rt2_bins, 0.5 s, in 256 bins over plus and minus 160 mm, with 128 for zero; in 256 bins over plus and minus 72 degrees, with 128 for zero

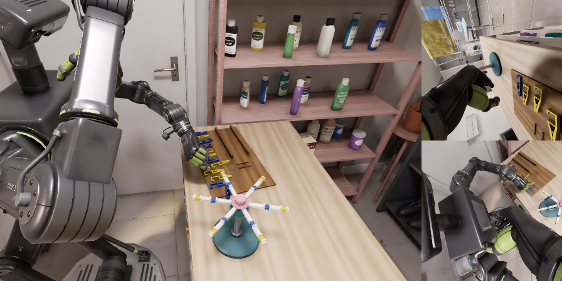R 173 -92 526, -82 1 -57, 42 68 -60, 49, tips 15 15 124, 21 79 125, 4 79 125, -12 80 122, -27 82 110. L 459 123 116, 81 -10 -58, 19 98 9, 14, tips 15 -26 124, 15 -68 126, 6 -43 74, -10 -40 66, -21 -39 59. Base. Camera 437 -623 759, 3 81 -59, 100 -2 2

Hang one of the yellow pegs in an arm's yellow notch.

0 128 128 128 128 128 128 123 128 128 128 128 128 128 128 128 128 128 128 128 128 128 128 117 161 75 123 139 170 217 128 128 128 128 128 128 128 128 128 128 128 128 128 128 128 128 128 128
